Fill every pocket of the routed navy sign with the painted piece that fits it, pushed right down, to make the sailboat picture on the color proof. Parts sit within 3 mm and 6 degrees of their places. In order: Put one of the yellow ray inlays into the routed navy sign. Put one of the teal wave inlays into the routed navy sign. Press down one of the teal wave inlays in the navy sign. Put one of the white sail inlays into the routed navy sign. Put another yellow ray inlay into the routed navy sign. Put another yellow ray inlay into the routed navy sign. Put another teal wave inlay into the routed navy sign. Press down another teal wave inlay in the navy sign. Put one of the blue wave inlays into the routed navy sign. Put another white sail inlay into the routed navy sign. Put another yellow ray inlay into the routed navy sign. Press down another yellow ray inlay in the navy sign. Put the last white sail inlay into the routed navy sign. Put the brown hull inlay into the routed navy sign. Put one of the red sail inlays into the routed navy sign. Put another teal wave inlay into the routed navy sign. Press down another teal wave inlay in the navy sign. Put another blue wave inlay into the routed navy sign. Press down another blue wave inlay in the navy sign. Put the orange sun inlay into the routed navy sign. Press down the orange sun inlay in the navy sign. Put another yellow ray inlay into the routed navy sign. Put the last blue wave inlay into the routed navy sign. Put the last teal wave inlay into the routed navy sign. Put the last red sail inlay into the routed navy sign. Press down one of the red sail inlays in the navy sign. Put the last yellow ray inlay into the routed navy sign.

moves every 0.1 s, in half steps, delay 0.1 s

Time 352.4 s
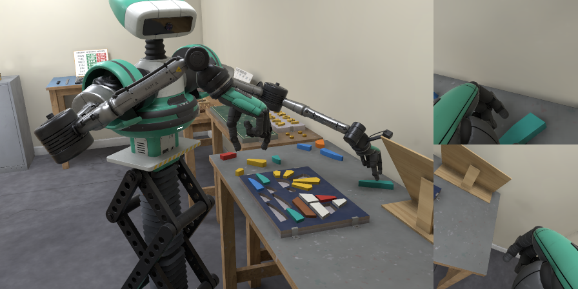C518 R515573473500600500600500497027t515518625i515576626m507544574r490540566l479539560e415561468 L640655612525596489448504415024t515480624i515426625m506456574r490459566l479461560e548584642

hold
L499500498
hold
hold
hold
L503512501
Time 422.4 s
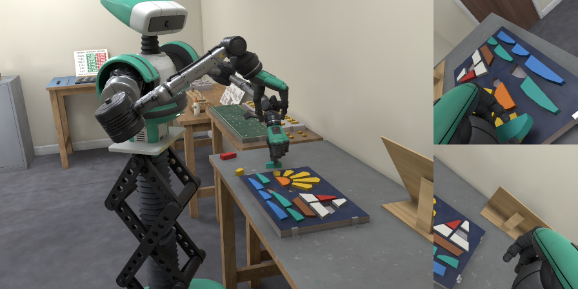C518 R534573531500600500597500523027t515518625i515576626m507544574r490540566l479539560e438561500 L547649636499600497501503600012t515472624i515434625m507457569r490459562l479461556e507576728

L487498428500574500500
L487498428500574500500
L489498427500572500500e555518399
L489500427500572500500e551510390
L488500430499572498500
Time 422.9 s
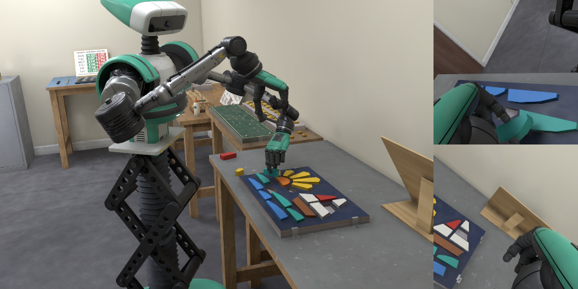C518 R534573531500600500597500523027t515518625i515576626m507544574r490540566l479539560e438562500 L543649616497600498565503576012t515472624i515434625m507457569r490459562l479461556e522583702

L488502435499568498500
L490508443502560499500
L493520459502540499500
L497528479500520500500
L497522495500508500500
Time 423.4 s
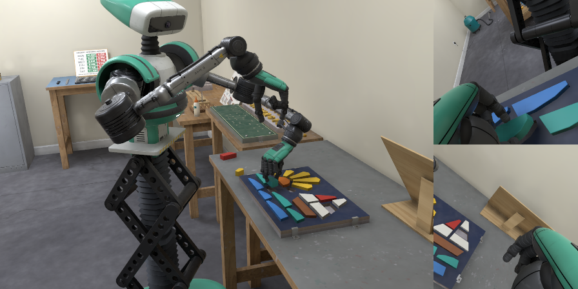C518 R533573530500600500597500523027t515518625i515576626m507544574r490540566l479539560e438562500 L541653603496600500592504539012t515472624i515434625m507457569r490459562l479461556e525586678

hold
hold
hold
hold
L500502500499502498500
